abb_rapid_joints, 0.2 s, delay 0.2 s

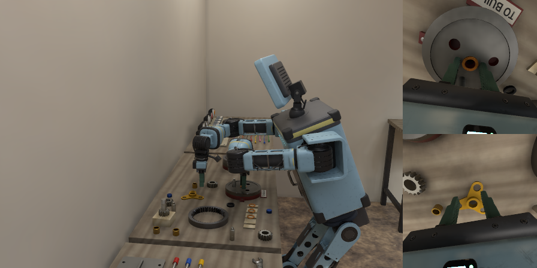R joints 107 25 -89 89 85 -89 67, 527 -106 79, 0 0 -100, 6 100 0, 45. L joints 105 -13 -96 92 -98 86 -71, 316 -154 46, 0 0 -100, -6 100 0, 40. Torso joints 442. Base. Camera 499 1764 831, 2 -97 -26, -100 -1 -1
T_ROB_R: MoveAbsJ [106.9,25.5,-88.8,89.1,85.1,-88.8,67.1], vmax, fine, tool0;
T_ROB_R: g_MoveTo 44.7;
T_ROB_L: MoveAbsJ [104.7,-12.7,-96.2,91.7,-97.7,85.7,-71.5], vmax, fine, tool0;
T_ROB_L: g_MoveTo 40.2;
Set_torso [441.8];
Set_base [0.0,0.0,0.0];

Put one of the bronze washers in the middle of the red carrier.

T_ROB_R: MoveAbsJ [106.9,25.5,-88.7,89.2,85.1,-88.9,67.1], vmax, fine, tool0;
T_ROB_R: g_MoveTo 44.9;
T_ROB_L: MoveAbsJ [105.8,-12.1,-95.0,92.6,-96.6,86.6,-71.4], vmax, fine, tool0;
T_ROB_L: g_MoveTo 46.0;
Set_base [0.0,0.1,0.0];
